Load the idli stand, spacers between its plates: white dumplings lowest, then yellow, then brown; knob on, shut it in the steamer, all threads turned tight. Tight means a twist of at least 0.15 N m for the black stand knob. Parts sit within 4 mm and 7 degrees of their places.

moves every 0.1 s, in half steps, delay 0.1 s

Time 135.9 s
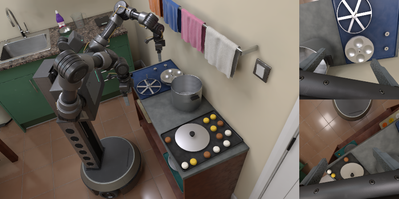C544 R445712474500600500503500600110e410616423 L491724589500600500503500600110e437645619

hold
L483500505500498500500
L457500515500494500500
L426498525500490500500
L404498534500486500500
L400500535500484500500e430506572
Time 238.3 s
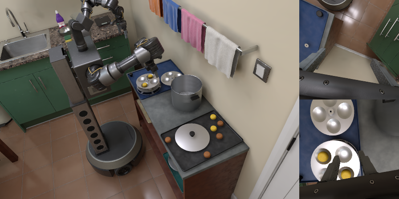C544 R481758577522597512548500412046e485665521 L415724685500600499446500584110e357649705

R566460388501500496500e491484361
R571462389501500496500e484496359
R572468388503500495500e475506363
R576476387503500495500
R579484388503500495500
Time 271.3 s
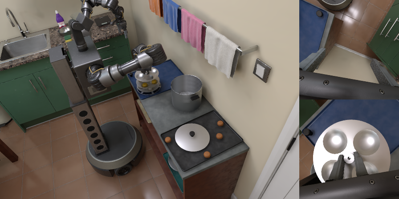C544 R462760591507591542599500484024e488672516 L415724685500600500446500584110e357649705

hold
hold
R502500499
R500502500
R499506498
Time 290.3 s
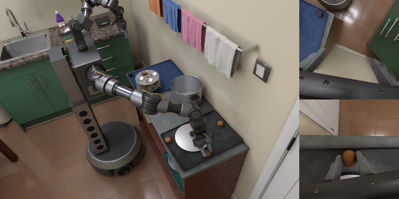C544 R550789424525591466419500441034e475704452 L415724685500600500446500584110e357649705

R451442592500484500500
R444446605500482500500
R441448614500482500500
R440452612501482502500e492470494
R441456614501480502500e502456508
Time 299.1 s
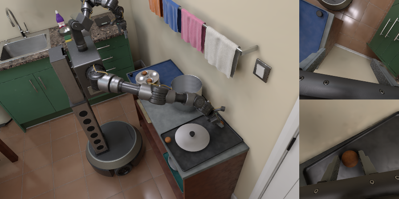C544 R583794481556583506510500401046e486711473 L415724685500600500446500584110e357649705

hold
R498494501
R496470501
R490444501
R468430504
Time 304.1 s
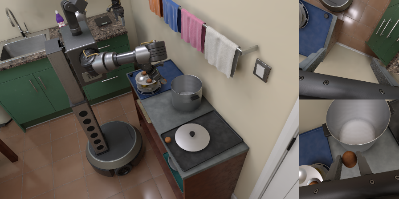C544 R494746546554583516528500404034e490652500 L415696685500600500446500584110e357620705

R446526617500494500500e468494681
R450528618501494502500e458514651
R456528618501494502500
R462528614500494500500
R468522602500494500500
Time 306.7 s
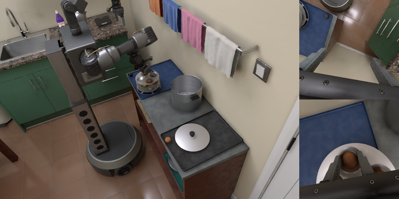C544 R476767596553583520536500407046e476666560 L415696685500600500446500584110e357621705

hold
hold
R499484498
R499458498
R501444483499500502500
R506450456496500507500
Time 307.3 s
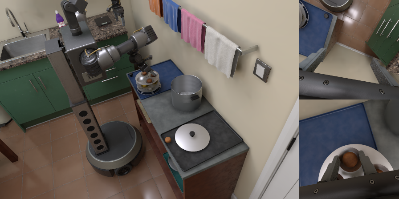C544 R476764596552583520536500407046e476663559 L415696685500600500446500584110e357621705

R510462424495500512500
R513472393495500516500
R518482373493500519500e551468359
R518490367492500521500e545478340
R514502368492500521500e534496331
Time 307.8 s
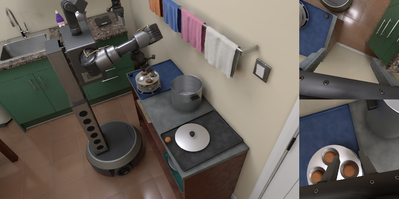C544 R479754571541590516536500407046e488651527 L415696685500600499446500584110e357621705

R515514370492500521500e522524320
R515524372491500519500e509546309
R517528369491500519500
R516530368491500519500e469550321
R516530368492502521500e451548333
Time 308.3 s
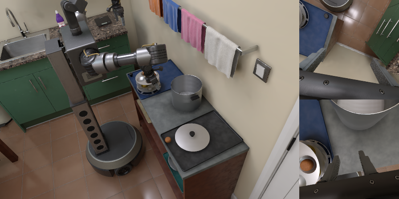C544 R483758540526596510536500407046e490658488 L415696685500600499446500584110e357620705

R515528370491502519500e441538353
R515528372493500519500e438522379
R516528374493500519500e433528391
R517530371491500519500
R515532372491500519500
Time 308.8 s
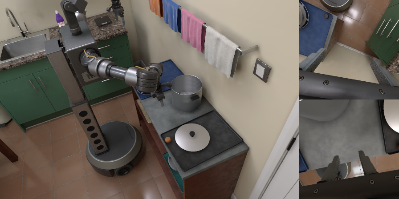C544 R487765506507600503535500406046e475668451 L415696685500600500446500584110e357620705

R517528369491500519500
R515530372491498519500
R516532376493498519500
R513534385493500517500e491508490
R511534400492500515500e499512502
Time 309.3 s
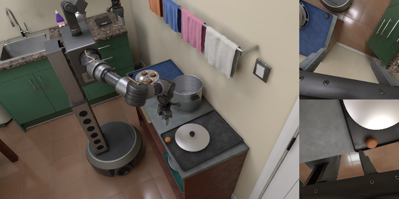C544 R491774472489599497536501407046e463673437 L415696685500600500446500584110e357621705

R511534426495500510500e508520506
R506538458495500506500
R503530482
R501514496
hold
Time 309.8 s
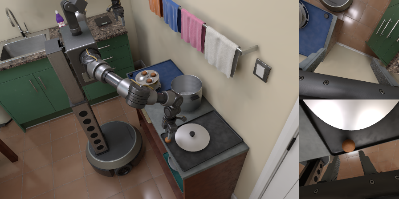C544 R493783455480598493536500407046e464677439 L415696685500600500446500584110e357620705

hold
hold
R500526500
R500550500
R500556500
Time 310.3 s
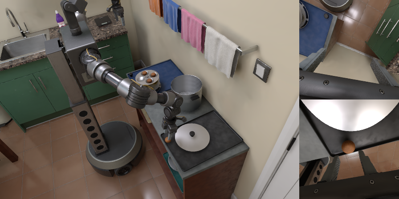C544 R493785455481598492536500407046e465678439 L415696685500600500446500584110e357620705

R500544500
R501526502
R498508501
hold
hold
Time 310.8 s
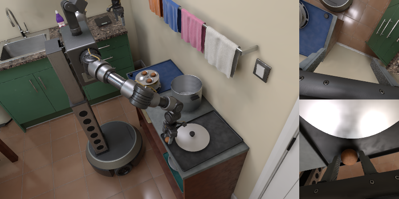C544 R493795455481598492536500407046e468683443 L415696685500600500446500584110e357620705

R500500500500500500487
hold
R500500500
hold
hold
hold
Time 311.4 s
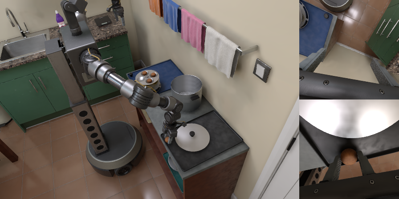C544 R493795455481598492536500407039e468683443 L415696685500600500446500584110e357620705

R500496500
R499474502
R497452509
R488442535500498500500
R478444565500496500500
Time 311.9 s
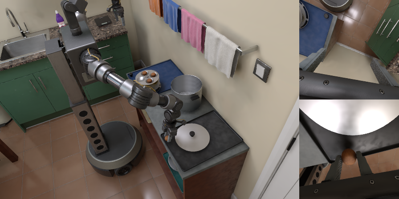C544 R493790456481598492536500407035e466680441 L415696685500600500446500584110e357620705

R469450591500494500500
R464456607501494502500e524482524
R462460614501494502500e537482539
R460464617501494502500
R458468617500492500500
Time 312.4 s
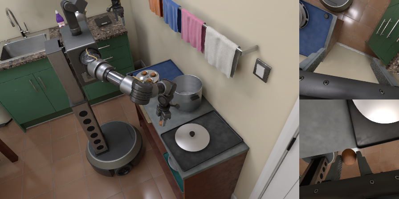C544 R485777479481598492540500408034e470675444 L415696685500600500446500584110e357620705

R458468617500492500500
R459470619501494502500
R461470619501494502500e554486596
R458472617501494502500e553470611
R458472617501494502500e547464621
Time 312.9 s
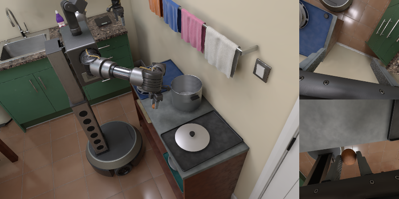C544 R474769510482598490546499411034e483673464 L415696685500600500446500584110e357621705

R458470617501494502500
R460470617500492500500
R458470617500492500500
R460472617502494499500
R459472619502494501500e498464630
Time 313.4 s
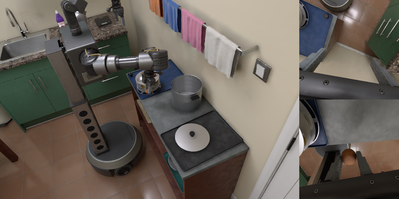C544 R463761541483598489552499414034e492667498 L415696685500600500446500584110e357621705

R459476619501494502500e487458636
R461484619500494500500e478474632
R460494615500494500500
R466504600502494499500
R471514582502494501500
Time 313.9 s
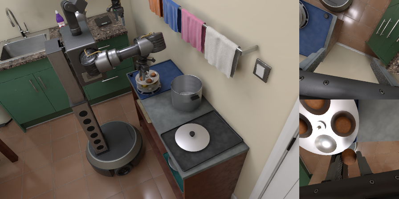C544 R453756573483598488556499417034e489661532 L415696685500600500446500584110e357621705

R482522551
R491526526
R498518507
hold
hold
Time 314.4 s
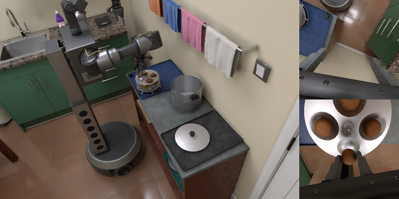C544 R448761585483598488558500419034e484666544 L415696685500600500446500584110e357621705

hold
R500518500
R502534499
R502538499
R502530499
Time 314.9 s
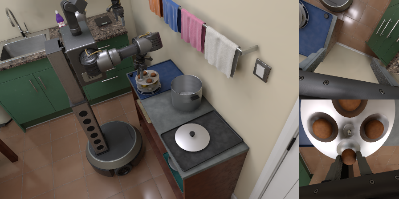C544 R448765585483598488558500419034e484669545 L415696685500600500446500584110e357621705

R499516498
R500504500
hold
hold
R500500500499500498511
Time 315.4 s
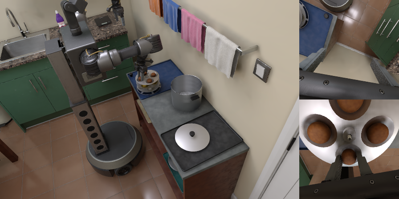C544 R449769585483598488558500419034e484672545 L415696685500600500446500584110e357621705

hold
hold
hold
R499496498
R500474500
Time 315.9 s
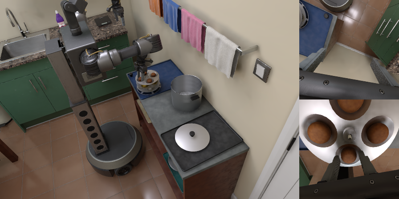C544 R449769585484598488558500419045e484672546 L415696685500600500446500584110e357621705

R497452503500496500500
R489450518505488494500
R479462536509478489500
R468474560514464485500e464464561
R457484580521452481500
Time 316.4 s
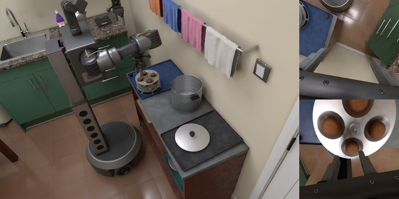C544 R447759589488599490565500424045e482664549 L415696685500600500446500584110e357621705

R451500586525446480500
R450512589528446481500
R452528588531446484500
R453544587534446488500
R455558587533446492500e480560529
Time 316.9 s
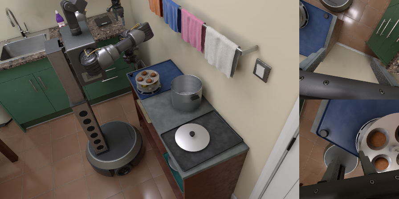C544 R434760611505599511593500462045e470663567 L415696685500600500446500584110e357620705

R457566584532448494500e491582513
R462564574530454497500e499596496
R469556557525464501500e504586486
R481548535517478501500e502564487
R491540517509488501500e502552487
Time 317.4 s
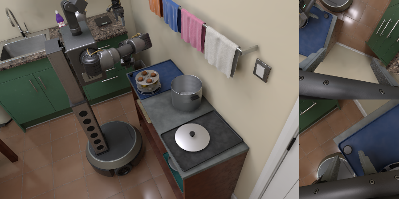C544 R423776632498592538600500505045e467682570 L415696685500600500446500584110e357621705

R498524507e503534489
hold
R500500500502500499500
hold
hold
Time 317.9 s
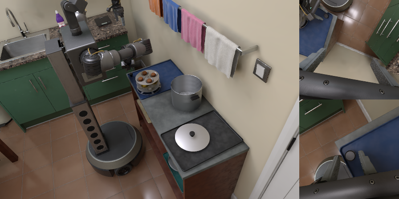C544 R422781634496591542599500510045e467690569 L415696685500600500446500584110e357621705

R500530500e500530492
R500556500e495566483
R502562499e492568481
R501550498
R499528498
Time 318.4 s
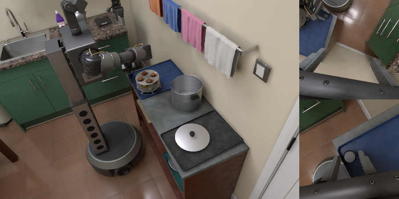C544 R422790634496591542599500511045e466700566 L415696685500600500446500584110e357621705

hold
hold
R501502502
hold
R500502500500500500460
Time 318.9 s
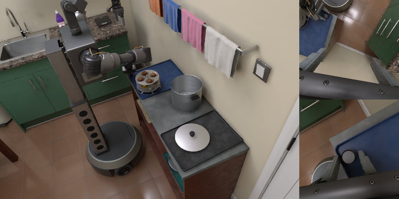C544 R422794634496591542599500511046e466702565 L415696685500600500446500584110e357620705

R500502500500500500460
R500502500500500500460
hold
R504502501499500498469
hold
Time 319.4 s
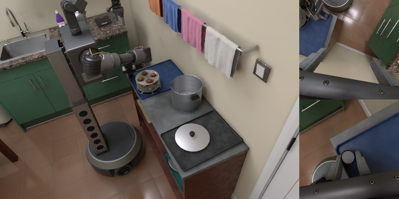C544 R422794634495591542599500511031e466702565 L415696685500600500446500584110e357620705

R502498501
R504476499
R506448494500502500500
R520424477500504500500
R534412460500508500500
R545406449500510500500
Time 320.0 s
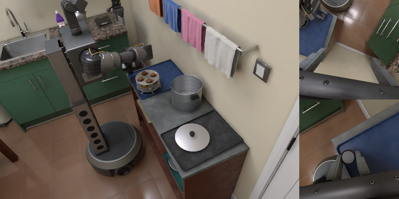C544 R424784632496591542600500509031e469696564 L415696685500600499446500584110e357620705

R551402442500510500500
R557404439498510501500e550414443
R560414436498510501500e543414437
R567430425498512501500
R575452417500514500500
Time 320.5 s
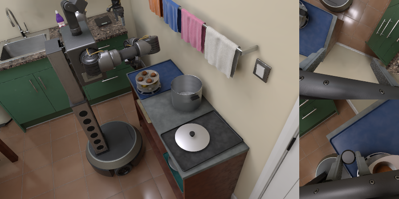C544 R438760617500591542600500500031e482675551 L415696685500600499446500584110e357621705

R579478411500516500500
R578498413500516500500
R569510425500514500500
R553514440500510500500e517510418
R533520463e509512447
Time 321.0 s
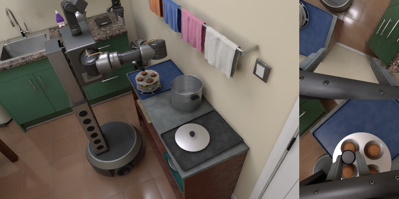C544 R457754596506590542599500487031e491670523 L415696685500600500446500584110e357621705

R516524483498502501500
R505518496
hold
R500500500
hold
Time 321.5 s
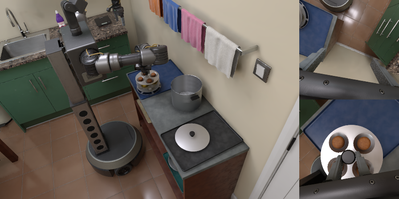C544 R462759591506591541599500485031e492673516 L415696685500600500446500584110e357621705

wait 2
R500500500
R500502500
R499506498
R499510498
R499512498
R499512498
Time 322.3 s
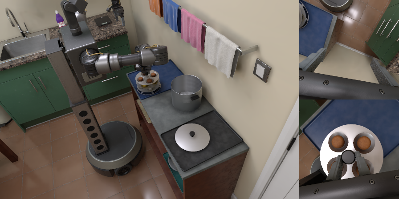C544 R462760590507591541599500485031e492675516 L415696685500600500446500584110e357621705

R500512500
R500510500
R500500500
hold
hold
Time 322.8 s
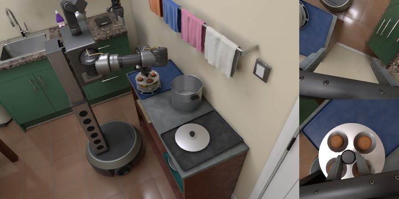C544 R462762590506591541599500485031e492676515 L415696685500600500446500584110e357621705

hold
hold
hold
R500500500500500500515
hold
hold
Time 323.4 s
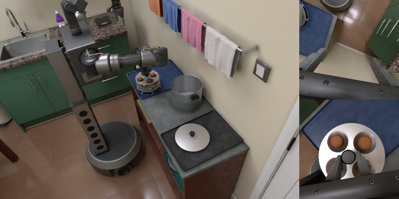C544 R462762590506591541599500485040e492676515 L415696685500600500446500584110e357621705

hold
hold
R500500500494494500500
R500500500484486501500
R500500500471476502500
R498500501463466501500
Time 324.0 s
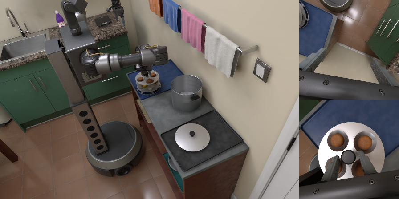C544 R462762590504593537599500489045e492674518 L415696685500600500446500584110e357621705

R501500502460464500500
R500500500463468497500
R500500500470474497500
R500498500478480496500
R499500498487488498500
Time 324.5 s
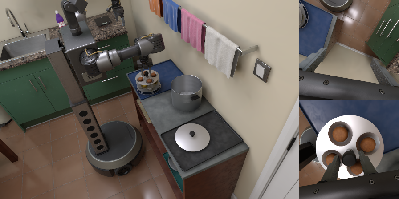C544 R462762591499600506598500518045e487666538 L415696685500600500446500584110e357621705

hold
hold
R500498500500500500460
R500498500500500500460
R500500500500500500460
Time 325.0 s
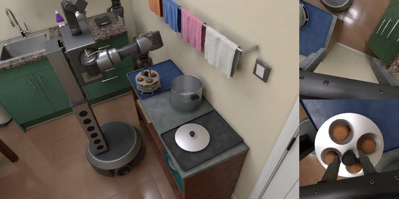C544 R462762590500600500597500523045e485664542 L415696685500600500446500584110e357621705

R500500500500500500468
hold
R500500500500528500500
R500502500500572500500
R500502500500602500500
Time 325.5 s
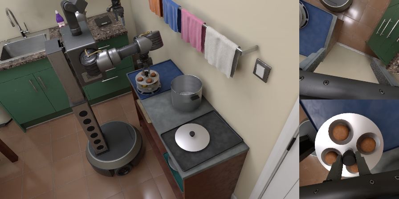C544 R462762590500600500599500516031e485665542 L415696685500600500446500584110e357621705

R500502500499612498500e503516497
R500502500499614498500e501498502
R500502500500612500500e499492502
R500502500500612500500
R500502500500612500500e501508498
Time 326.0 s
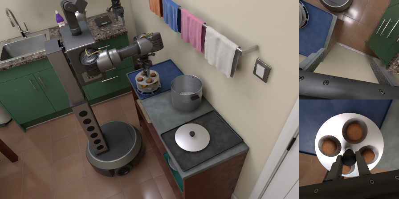C544 R462762590500600500568500427031e486667541 L415696685500600500446500584110e357620705

R500502500500612500500e497492505
R500502500500612500500
R500502500500612500500
R500502500500612500500e499498502
R500502500500612500500
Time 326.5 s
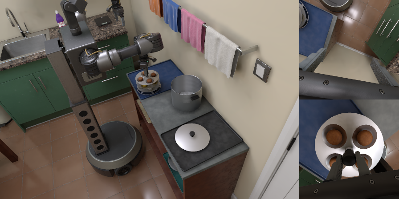C544 R462762591500600500473500404031e486668541 L415696685500600500446500584110e357621705

R500502500500612500500e500504500
R500502500500614500500e499500502
R499502498500614500500e499492502
R499502498500612500500
R499502498500612500500
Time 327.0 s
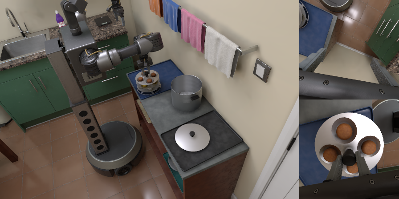C544 R462762591500600500404500472031e486667542 L415696685500600500446500584110e357621705

R499502498500612500500e500506500
R499502498500612500500e497492505
R499502498500582500500
R499502498500540500500
hold
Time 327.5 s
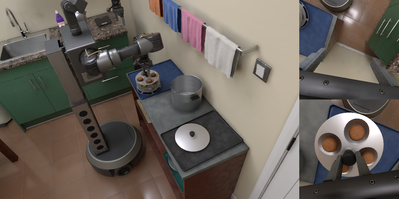C544 R462762591500600500423500564031e486668541 L415696685500600500446500584110e357621705

hold
R499502498500498500511
hold
hold
R500500500
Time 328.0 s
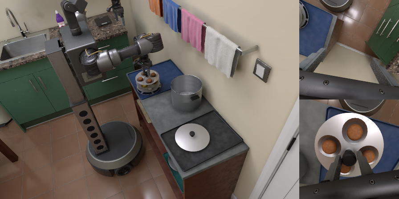C544 R462762590500600500424500565042e486668541 L415696685500600500446500584110e357621705

hold
R498498501500474500500
R500498500500432500500
R500500500500404500500e497478505
R500500500500394500500
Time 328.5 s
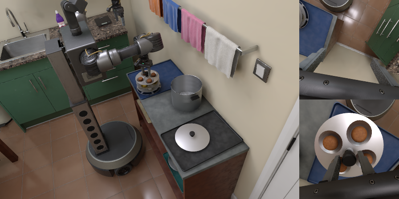C544 R462762590500600500408500538042e486667542 L415696685500600500446500584110e357621705

R500500500500394500500
R500500500500394500500
R500500500500394500500e494478508
R500498500500392500500
R499498498500394500500
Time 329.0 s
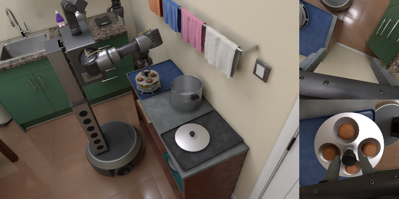C544 R462762591500600500416500446042e485662543 L415696685500600500446500584110e357621705

R500500500500394500500e494482508
R500502500500394500500
R500500500500394500500
R499498498500394500500e492480509
R499498498500394500500
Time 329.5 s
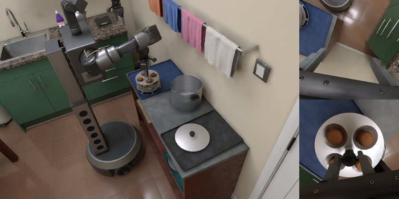C544 R462762591500600500497500400042e483657545 L415696685500600500446500584110e357621705

R500498500500394500500e489476512
R500500500500394500500
R500500500500392500500
R500500500500394500500e489480512
R500500500500394500500
